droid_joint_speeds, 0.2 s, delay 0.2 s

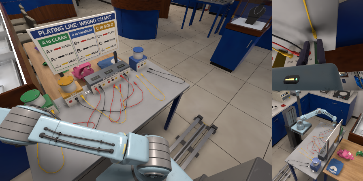R joints -46 63 -19 65 -5 50 25, 640 388 54, 27 -3 -96, 10 99 0, 22. Torso joints 547. Base. Camera 1 132 715, 52 -45 -73, -65 -76 0

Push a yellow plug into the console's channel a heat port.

[0.02, 0.14, -0.03, -0.12, 0.03, 0.01, 0.11, 0.70, 0.000, 0.000, 0.000, 0.00]
